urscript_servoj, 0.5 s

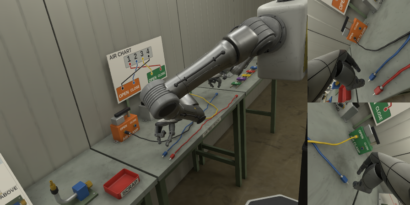R joints 42 67 -88 106 2 -56 75, 597 -394 72, 11 -42 -90, 98 20 3, 13, tips 15 30 134, 16 72 136, 7 47 80, -11 44 71. L joints 42 65 -97 123 2 -87 94, 483 353 74, -2 43 -90, -99 -11 -3, 14, tips 15 -29 135, 16 -71 135, 7 -47 80, -11 -43 71. Torso joints 889. Base. Camera -227 1085 720, 65 -65 -39, -75 -64 -16
servoj([0.7403, 1.1702, -1.5292, 1.8541, 0.0270, -0.9853, 1.3038]) # right
rq_move(222) # right
set_thumb([0.015, 0.030, 0.134]) # right
set_index([0.016, 0.072, 0.136]) # right
set_middle([0.007, 0.047, 0.080]) # right
set_ring([-0.011, 0.044, 0.071]) # right
servoj([0.7375, 1.1295, -1.6849, 2.1547, 0.0289, -1.5097, 1.6455]) # left
rq_move(221) # left
set_thumb([0.015, -0.029, 0.135]) # left
set_index([0.016, -0.071, 0.135]) # left
set_middle([0.007, -0.047, 0.080]) # left
set_ring([-0.011, -0.043, 0.071]) # left
set_torso([0.889])
set_base([0.000, 0.000, 0.0000])

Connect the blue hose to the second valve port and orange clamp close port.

servoj([0.7353, 1.1637, -1.5271, 1.8446, 0.0221, -0.9819, 1.3086]) # right
set_thumb([0.015, 0.029, 0.133]) # right
set_middle([0.007, 0.047, 0.079]) # right
set_ring([-0.011, 0.044, 0.070]) # right
servoj([0.7343, 1.1166, -1.6826, 2.1426, 0.0358, -1.5197, 1.6523]) # left
rq_move(222) # left
set_base([0.000, 0.000, -0.0001])
